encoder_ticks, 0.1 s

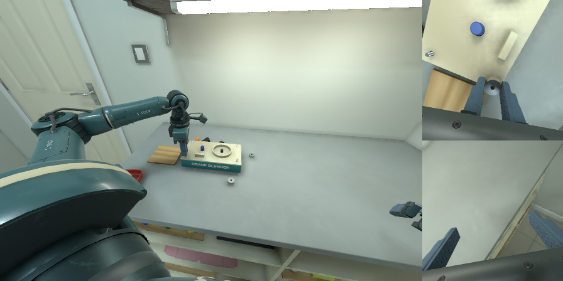R joints 92 52 -85 136 -129 99 -86, 451 -203 154, 69 -18 -70, -26 -96 -1, 110. L joints 77 82 -72 107 -90 95 156, 393 429 80, 1 0 -100, -75 -67 0, 24. Torso joints 333. Base. Head 39 34. Camera 99 55 440, 65 52 -56, 62 -78 0
3098,2641,1083,3592,576,3170,1072,110,2922,2984,1230,3261,1022,3128,3821,24,333,0,0,2048,2487,2432

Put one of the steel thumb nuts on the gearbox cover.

3098,2641,1083,3593,576,3170,1072,110,2918,2984,1229,3262,1020,3123,3822,0,333,0,0,2048,2485,2432
